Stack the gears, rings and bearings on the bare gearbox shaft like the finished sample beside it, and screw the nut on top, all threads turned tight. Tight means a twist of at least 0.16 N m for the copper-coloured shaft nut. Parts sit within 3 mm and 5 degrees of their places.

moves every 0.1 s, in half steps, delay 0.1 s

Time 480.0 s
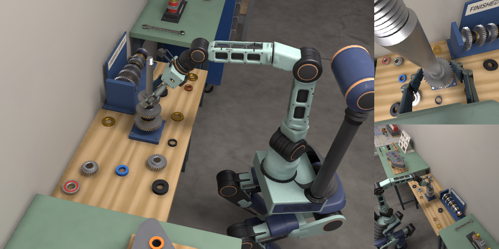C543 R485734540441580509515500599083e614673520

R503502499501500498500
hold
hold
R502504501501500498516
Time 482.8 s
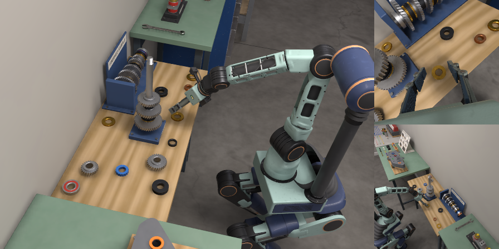C543 R516762564454581537562500578068e629673528

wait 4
R497500501
hold
hold
hold
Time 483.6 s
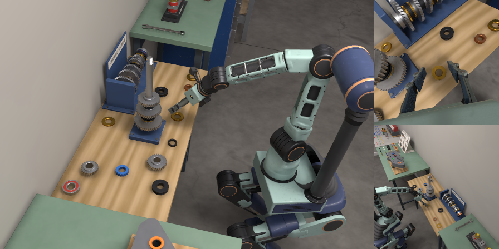C543 R515762564454581537562500578068e629673527

R500518500
R500536500
R500542500
R500536500e481498498
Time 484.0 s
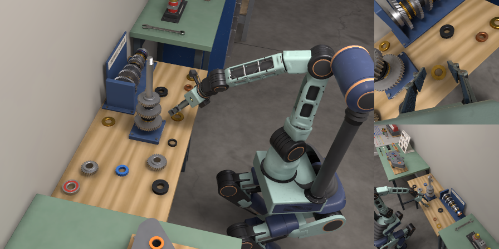C543 R515766564454581537562500578068e627673526

R500526500e486500502
R501518498
R502510501
R500502500
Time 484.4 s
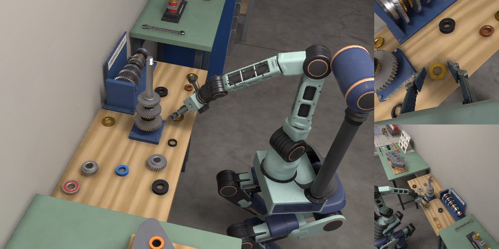C543 R515773564454581537562500578068e623673526

hold
R498500499500500500474
hold
R500500500
